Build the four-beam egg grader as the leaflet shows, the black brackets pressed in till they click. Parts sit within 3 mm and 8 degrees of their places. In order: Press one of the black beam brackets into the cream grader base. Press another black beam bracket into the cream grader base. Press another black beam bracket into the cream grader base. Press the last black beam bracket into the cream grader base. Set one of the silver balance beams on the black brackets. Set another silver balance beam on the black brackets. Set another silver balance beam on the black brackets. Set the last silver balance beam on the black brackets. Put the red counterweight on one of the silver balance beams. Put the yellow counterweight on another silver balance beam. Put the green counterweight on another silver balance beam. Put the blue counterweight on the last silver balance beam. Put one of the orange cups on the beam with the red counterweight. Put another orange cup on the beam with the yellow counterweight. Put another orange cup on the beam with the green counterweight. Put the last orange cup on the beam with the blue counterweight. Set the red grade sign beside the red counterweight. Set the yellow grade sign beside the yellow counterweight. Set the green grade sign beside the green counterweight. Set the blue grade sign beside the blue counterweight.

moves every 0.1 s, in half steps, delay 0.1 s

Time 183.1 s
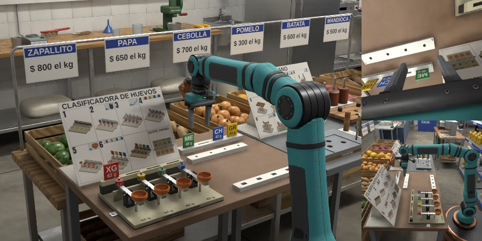C519 R520663701499600499417499445064

R579516611
R578516609
R578514609
R578514609
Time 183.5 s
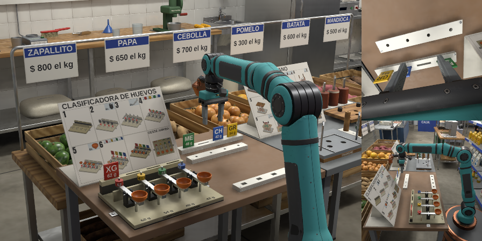C519 R533666720499600499417499445064

R578516609
R577518608
R575524604
R571528597
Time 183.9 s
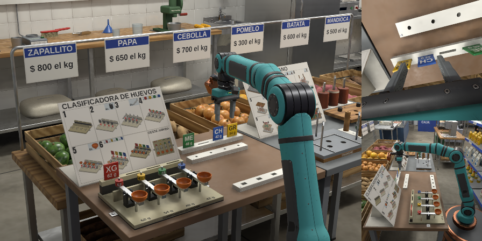C519 R547669740499600499417499445064

R555532574
R535530549
R516520523
hold
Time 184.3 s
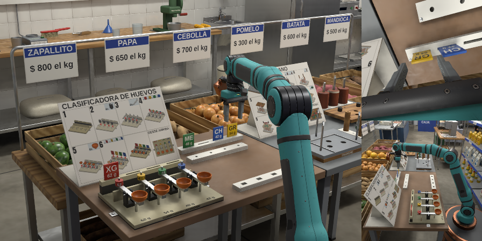C519 R555675751499600499417499445064

hold
R498498497502500499500
hold
hold
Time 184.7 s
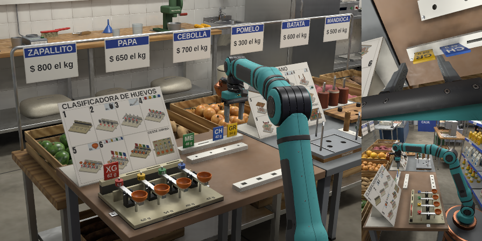C519 R555675751500600500417500445064

hold
hold
hold
R495498496
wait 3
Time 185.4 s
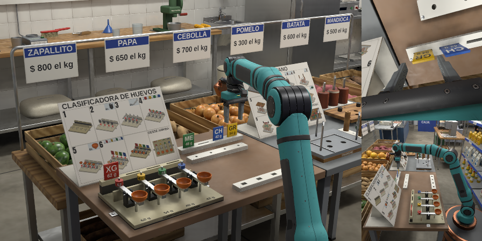C519 R554675751500600500417500445064

R496518498
R493538497500498500500
R493550497
R496542498
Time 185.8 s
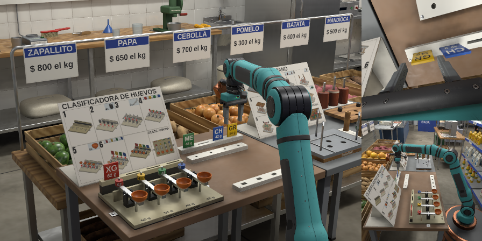C519 R554680751500600500417500444064

R499526498
hold
hold
hold
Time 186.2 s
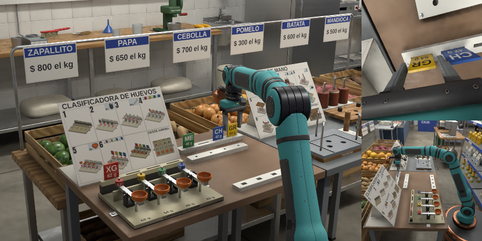C519 R554685751500600500417500444064

R500496496500500500477
hold
hold
hold
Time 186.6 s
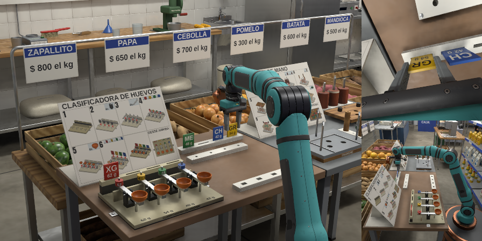C519 R554685751500600500417500444051

R499494498
R499474498
R499450498
R499412494
R497386488
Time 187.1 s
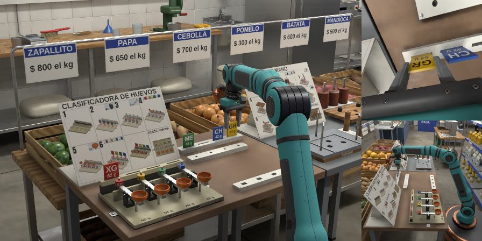C519 R554680751500600500417500444051

R493370476
R487374459
R476400430
R465432404
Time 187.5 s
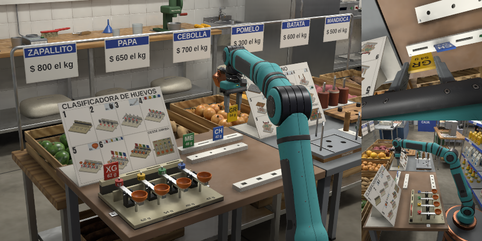C519 R552659746500600500417500444051

R453470384498500501500
R441492379499500503500
R430506381
R423510385499500503500
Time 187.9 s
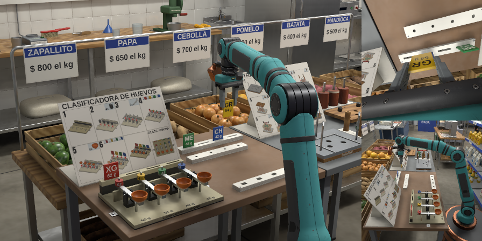C519 R544654727499600500417499444051

R416510389
R413512392497500502500
R409510396
R407512397498500504500
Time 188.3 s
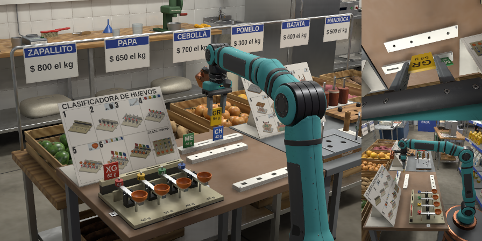C519 R529656708499600499417498444051

R405510398
R407512397498500504500
R406510400
R406512400
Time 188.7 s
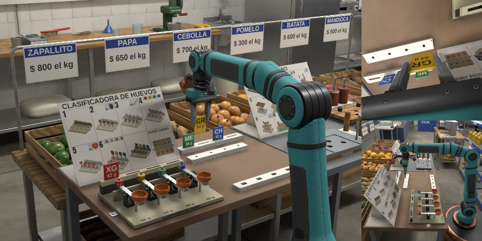C519 R513658690498600498417497444051

R405510398498502504500
R407512397
R408512399498500504500
R408510399
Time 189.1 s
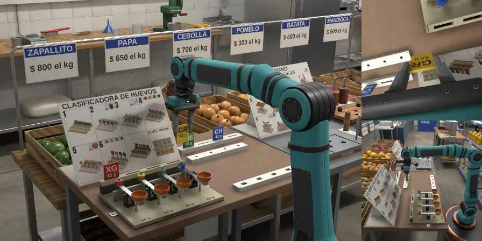C519 R496661673496600498417496445051

R406510400498500504500
R406512400
R406512400
R406512400
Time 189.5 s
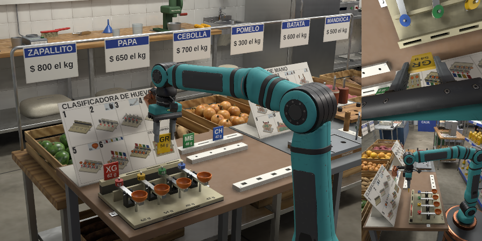C519 R480663655495600497417495445051

R409512401498500504500
R415514407
R431514425
R450512444
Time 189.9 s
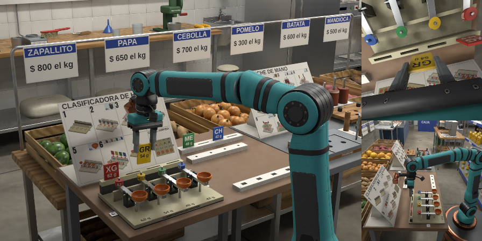C519 R464666638494600497417493445051

R472508470
hold
hold
hold
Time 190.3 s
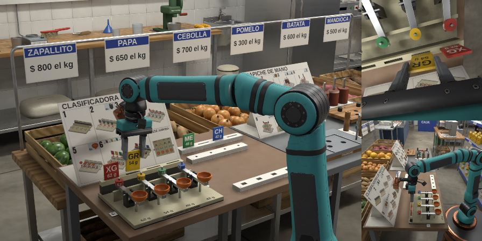C519 R459668633494600496417493445051

R502496499
hold
R504496500
hold
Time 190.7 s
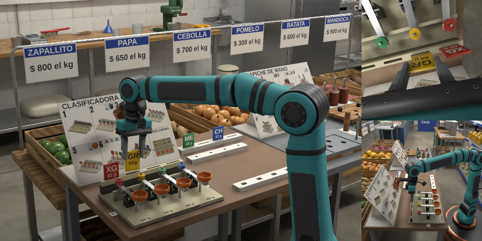C519 R459668633494600496417493445051

hold
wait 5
R503500501
R503504501
R503508501
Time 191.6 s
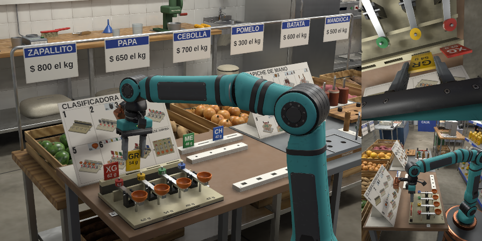C519 R459668633494600496417493445051

R502508499
R502506499
R502504499
hold
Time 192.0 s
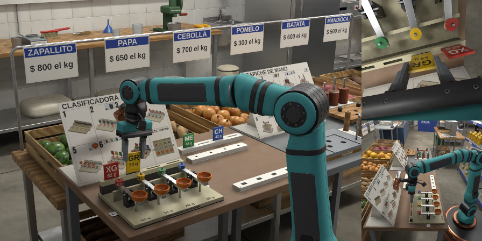C519 R459670633494600496417493445051

hold
R501498502
hold
hold
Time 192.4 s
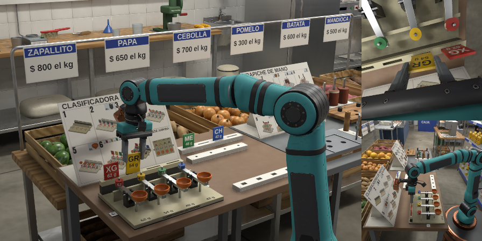C519 R459670634494600496417493445051

R504500502502500499500
R505502501
R503504501504500495500
R501506497505500492500
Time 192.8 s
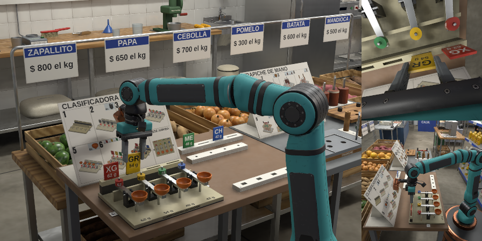C519 R459671634495600496417493445051

R500510496506498491500
R500512496505498492500
R501510497504498495500
R502510499
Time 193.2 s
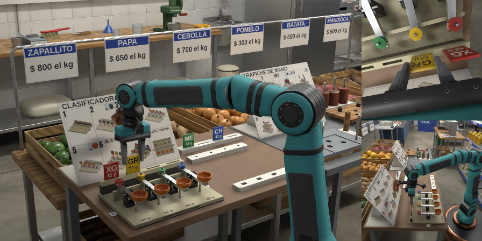C519 R459673633499600499417499444051

hold
hold
hold
hold
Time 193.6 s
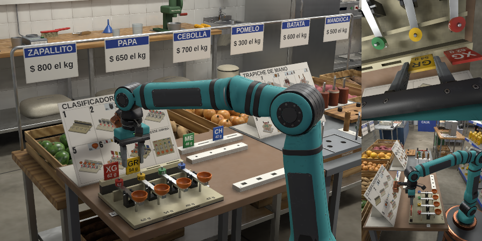C519 R458674633500600499417500444051

hold
hold
R504500500
hold
hold
R502496499
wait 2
